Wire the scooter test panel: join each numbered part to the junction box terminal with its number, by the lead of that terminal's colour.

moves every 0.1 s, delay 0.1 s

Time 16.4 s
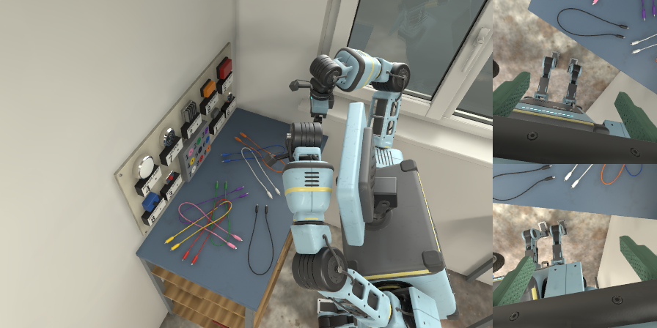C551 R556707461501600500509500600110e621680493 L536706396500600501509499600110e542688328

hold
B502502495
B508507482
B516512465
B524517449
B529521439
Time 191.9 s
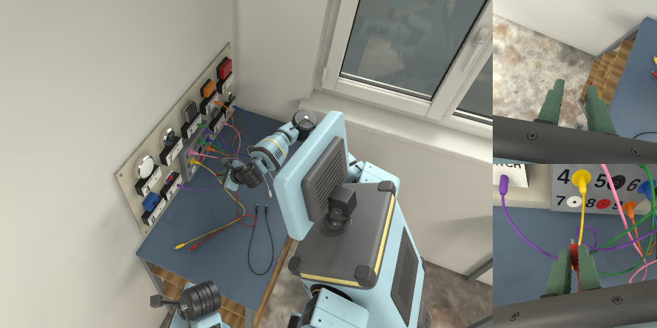C551 R474787472444565552532459586011e559742498 L453747318459591510525500597028e495749259

R492519557513503495500e506508506
R481524546513503494500e491510496
R472524533512503495500
R472519519510503497500
R478514510507502498500
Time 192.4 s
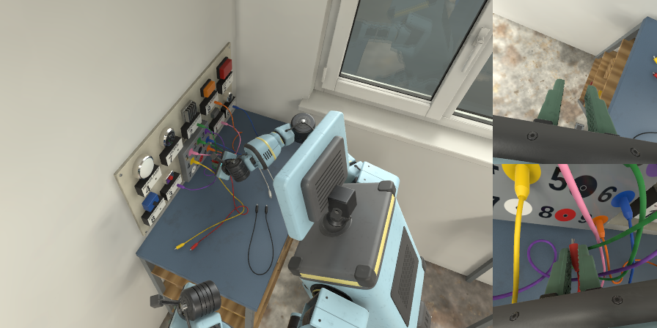C551 R464798494453556568532439572011e554748495 L452747318459591510525500597028e495748259

R487508504504501499500
hold
hold
hold
hold
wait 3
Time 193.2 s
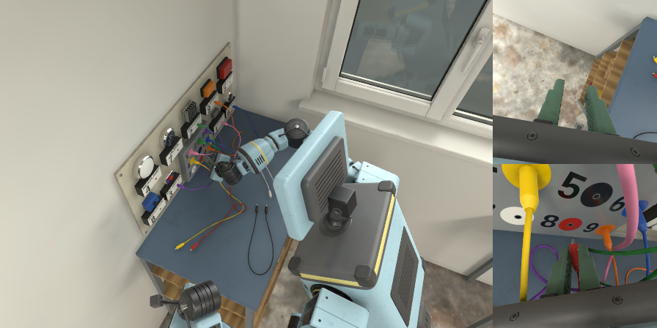C551 R461800495454554570532436570011e551749492 L452747318459591510525500597028e495748259

R496501502500500499500
R493502505
R492502505
R492501505
R492500504
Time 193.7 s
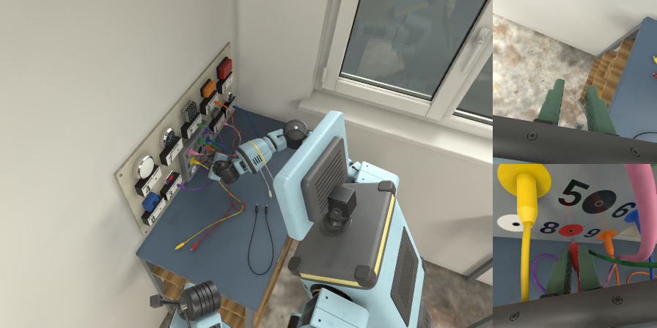C551 R457800497455555570531436570011e549750491 L452747318459591510525500597028e495748259

R493500503
R493500503
R492501503e495499495
R490500504e495497494
R488499505e496500495
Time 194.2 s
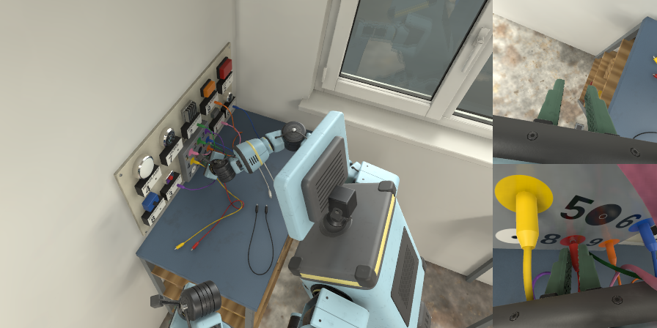C551 R454801498456555571531436570011e547750489 L453747318458590510525500597028e495748259

hold
R492500504
hold
R493500503500499501500
hold
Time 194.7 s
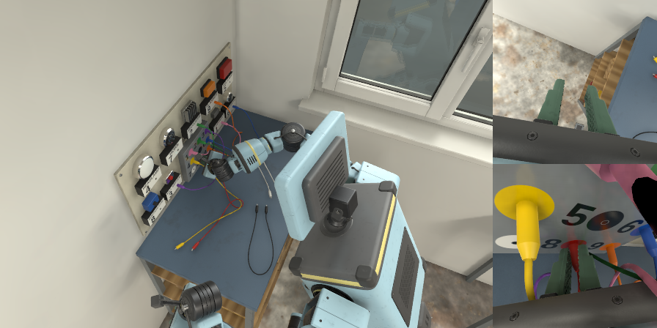C551 R453801499456555570531436570011e547751488 L453747318459590510525500597028e495748259

R494500503
R498500501
R502500499
hold
R502499498
hold
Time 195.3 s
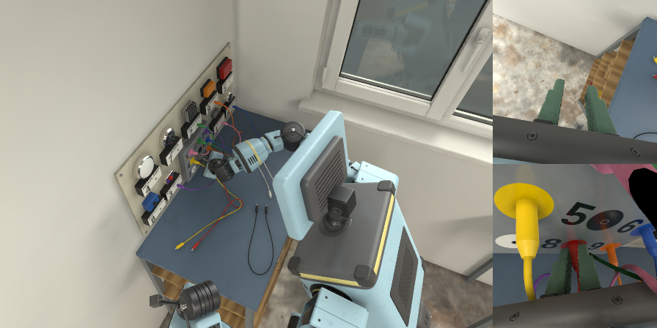C551 R453801499454555570531436570011e547751489 L452747319459591510525500597028e495748259

hold
R501500500
hold
hold
hold
R500500500500500500500
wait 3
R500500500500500500513 L498507510500497501500e498497503
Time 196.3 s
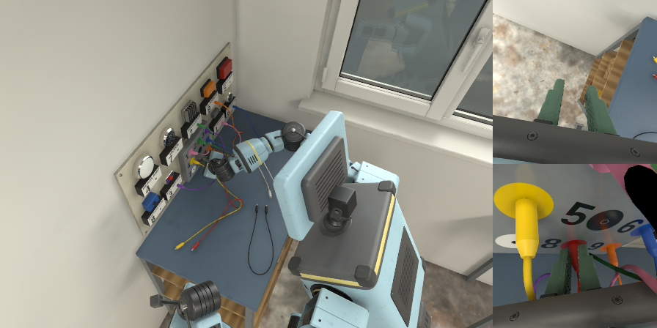C551 R453801499454555570531436570011e547751489 L452747319459591510525500597028e495748259

R502498500500500500517 L496514522500494502500e493497508
R508491496499500500500 L495521534500490503500e485498517
R516481492497499500500 L495526542501488505500e482496523
R527469488495497500500 L495529547501487506500e480494527
R536462486494496500500 L496529548501487505500e478492534
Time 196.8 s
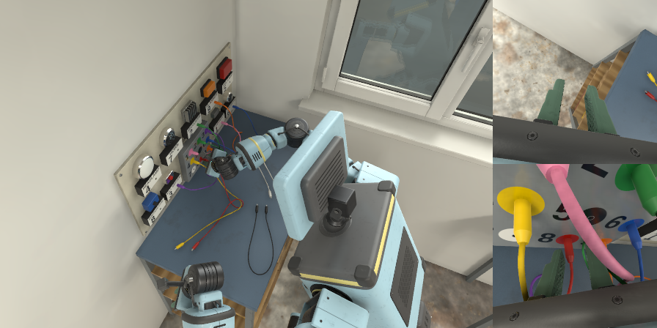C551 R460793495453558567529439574028e553746494 L450759337452587502506501600028e488746268

R540457485493496500500 L496529548500487505500e478489538
R543458486492496499500 L495530548500486506500e480484542
R545458490491496499500 L494530548500486506500e481485548
R548460494489495498500 L494530548500487505500e483488554
R550461499488493498500 L494530548499487505500e487486558
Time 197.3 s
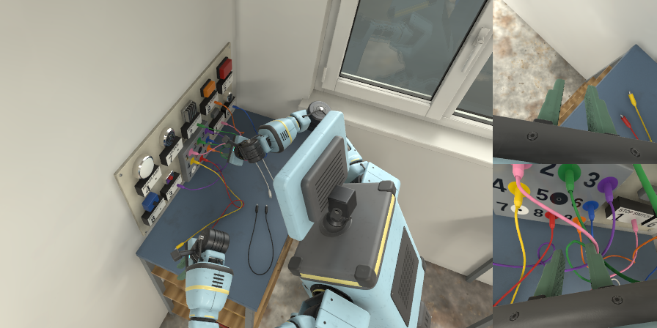C551 R484770489448568552522451585028e575735505 L447776364445583488480501598028e477739293

R552465503487492497500 L494531547499486505500e490492562
R554468509485491495500 L494530548499486506500e494496565
R554472514484489494500e557511512 L494532547499486506500e498504567
R554477519483488493500e553519509 L494532546498486505500e502514567
R553481524483488492500 L493534545498486504500e507521567
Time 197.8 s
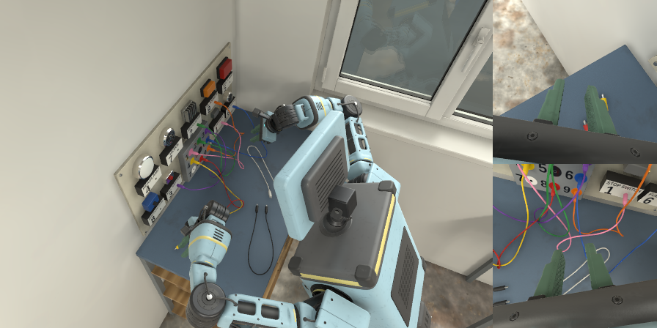C551 R512754495448582522502475597028e606738513 L443793389442576470455501589028e474739329

R550484526484488492500 L493533541498487505500
R544487525486488492500 L493531533498488505500
R534491520489490493500 L493527518498491503500
R524494514493493495500 L492521506499493502500
R512497506497497497500 L495512499
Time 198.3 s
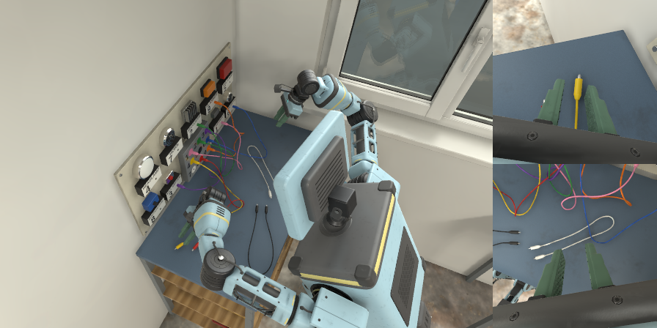C551 R534747506457590493481499598028e619743513 L439808403445571455437500578028e480752353

hold
hold
R500501501500500500500
hold
R500500500
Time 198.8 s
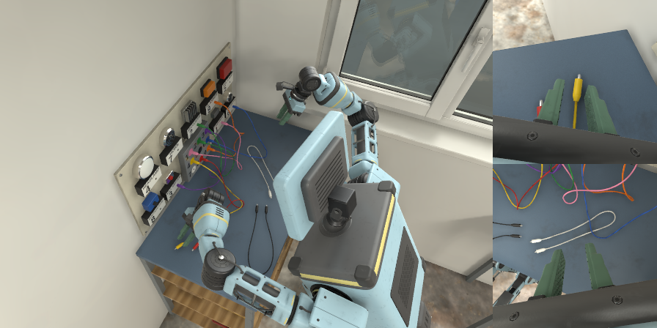C551 R535747507458591492481500598028e620743513 L439809403445571455437500578028e480752353

L499501500
L494507499500498500500
L489513498500497500500
L491515498
L495513499
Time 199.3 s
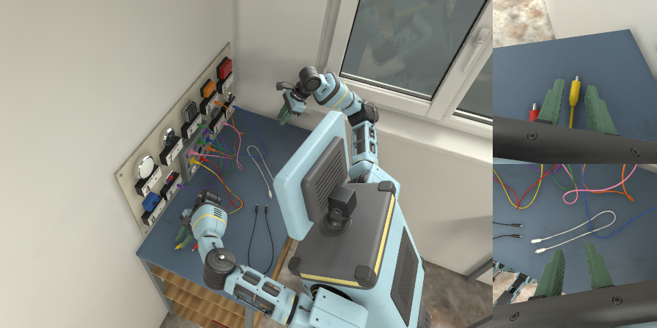C551 R534747507458591492481500598028e619743513 L436813402446571454435500576028e480756354

L498509500500500500500
L499505500
hold
hold
L500500500500500500472
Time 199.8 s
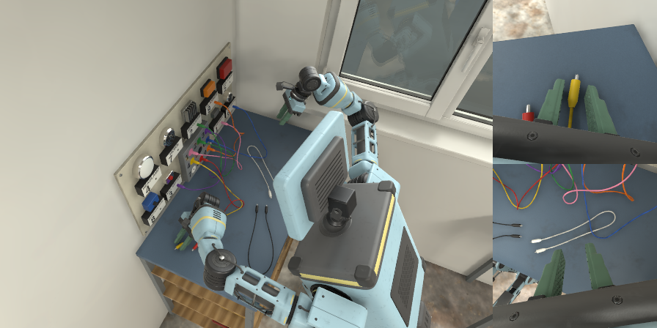C551 R535747506458591492481500598028e619743513 L435816402446571454435500576028e480758355

hold
hold
hold
hold
hold
L505490504500503500500
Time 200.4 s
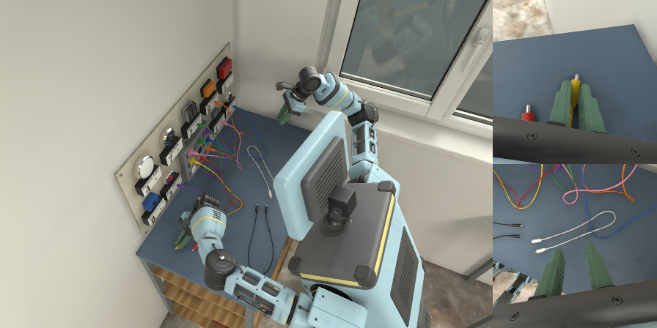C551 R535747506458591492481500598028e619743513 L435816402446571454435500576011e480758355

L509477509500507500500e499482497
L509463512500512500500e498473494
L507454514500516499500e498469490
Re501500500 L505449516500519499500e499466488
L502447517500521500500e500467486
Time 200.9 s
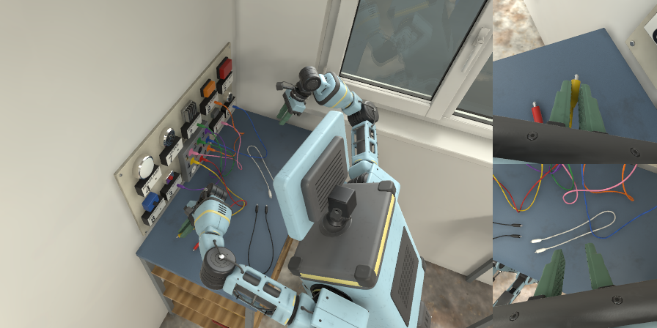C551 R535747506458591492481500598028e620743513 L439796409437571469456500590011e480743351

L501447517500522500500e501469486
L500446517500522500500e503468485
L499448516500522500500
L497446517500523500500
L496448517500524499500
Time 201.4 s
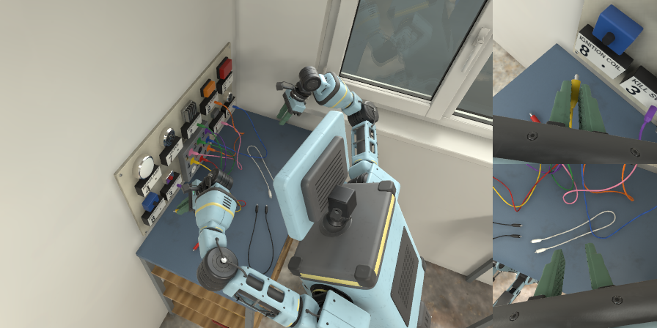C551 R535747506458591492481500598028e619743513 L439767418429571497497500600011e481728343

L494448518500524500500e504481487
L491454518500524500500e504484491
L489462518500522500500
L486481514500516500500
L484497511500511500500
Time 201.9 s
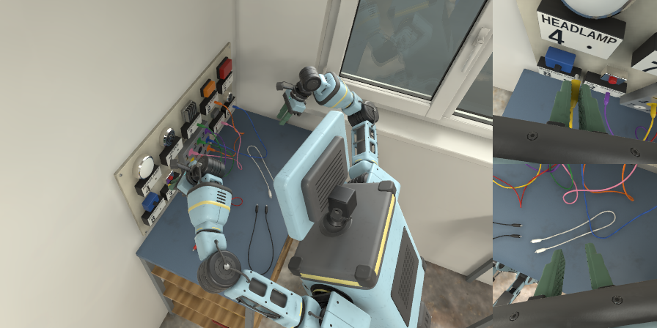C551 R535747506458591492481500598028e619743513 L434745427434571525536500593011e482722339

L490504506
L497502502
hold
hold
L495502502500501499500
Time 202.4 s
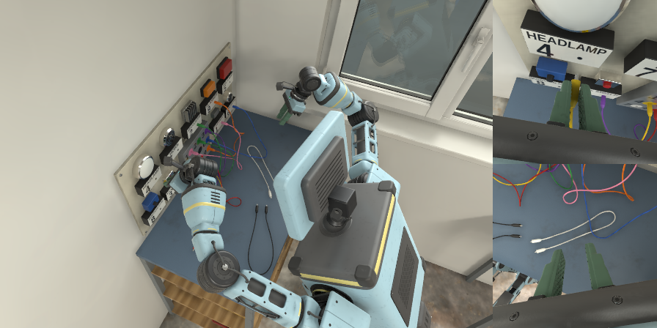C551 R535747506458591492481500598028e619743513 L432746429435571528540500592011e482724339

L490503504499501498500
L489503505
L490501505
L491500504
L492500504
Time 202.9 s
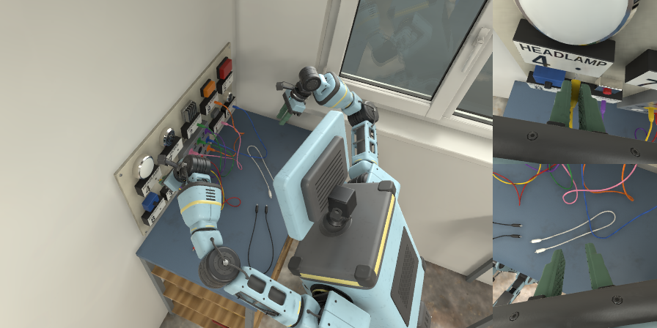C551 R535747507458591492481500598028e619743513 L426747431437572528541500591011e482726344

L493500504
L492500503
L489500504
L488501505
L490501504
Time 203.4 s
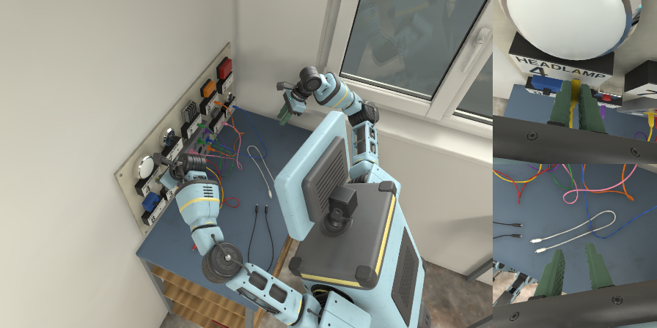C551 R535747506458591492481500598028e620743513 L423747433438573527541500591011e484727348

L492501503
hold
hold
L497501501
L501501500
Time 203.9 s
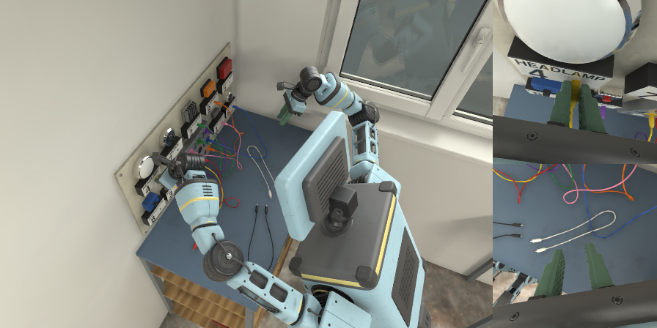C551 R535747506458591492481500598028e620743513 L423747433438573528541501591011e483727348

L502501500
R500500500
hold
hold
L501501500500500499513
hold
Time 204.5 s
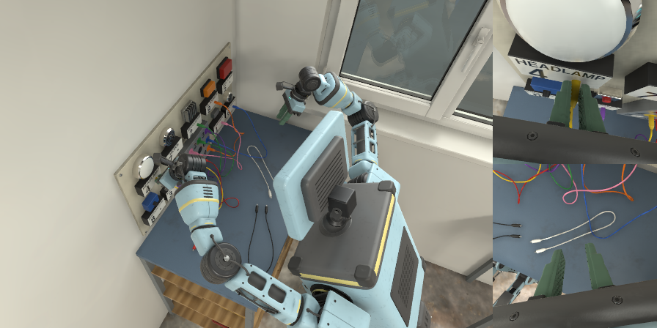C551 R534747507458591492481500598028e619743513 L423747433437572528541500591012e483727347

hold
hold
L502498499500500500504
L507491496500497501500e503490497
L515482492500492501500
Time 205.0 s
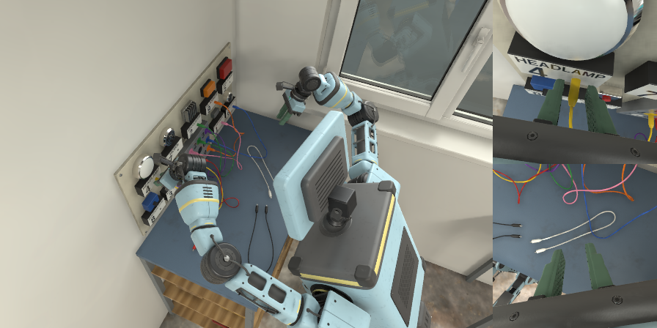C551 R534747507458591492481500598028e619743513 L424746432437572528540500592028e483725346

L529476486500486501500
L540480482500481500479
L543501479500475500500e509484500
L540527479500473500500e505494504
L532544482500474501500
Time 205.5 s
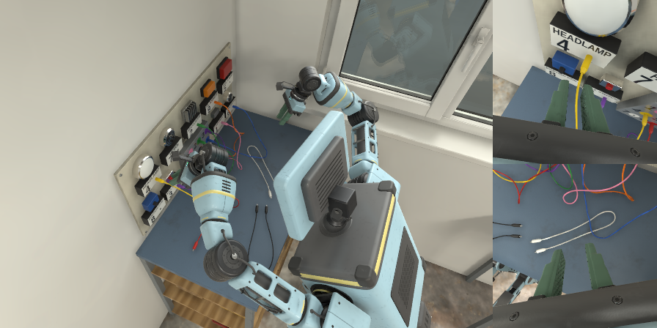C551 R535747506458591492481500598028e619743513 L442741423430572505508500600004e487717345

L526552484500477500500
L522557486500479500500
L519558487499480500500e499517516
L516558487499480500500e502514517
L513557486500480500500e504511518
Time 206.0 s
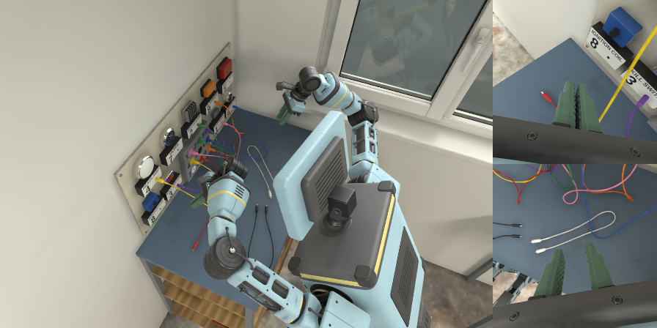C551 R534747506458591492481500598028e619743513 L455770415433571477467500594004e486726352

L508558485500481500500e501518516
L503557484500481500500e501519515
L496552484500483500500e499522512
L491544485501486500524e495525506
L491536487500490500500e495523503
